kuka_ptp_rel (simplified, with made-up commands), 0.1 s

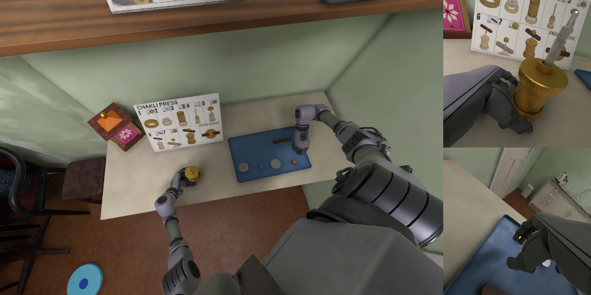R joints -12 53 50 -116 94 -5, 150 -582 64, 0 0 -100, -85 52 0, 38, tips 15 20 124, 23 73 125, 5 73 126, -11 40 66, -27 38 60. L joints 11 -6 39 -112 41 133, 447 -30 11, -22 -68 -70, -97 23 8, 57, tips 15 3 124, 25 -95 126, 5 -43 74, -11 -40 66, -27 -38 59. Torso joints 626. Base. Camera 201 -38 913, 27 -25 -93, -68 -73 0

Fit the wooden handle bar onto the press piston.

R: PTP_REL {A1 0.15, A2 -0.04, A3 -0.05, A4 -0.09, A5 0.05, A6 0.00}
L: PTP_REL {A1 0.26, A2 0.39, A3 -0.18, A4 0.34, A5 0.29, A6 -0.11}
L: GRIP(56.9)
SET_base({forward -0.8, left -4.8, turn_left 0.00})
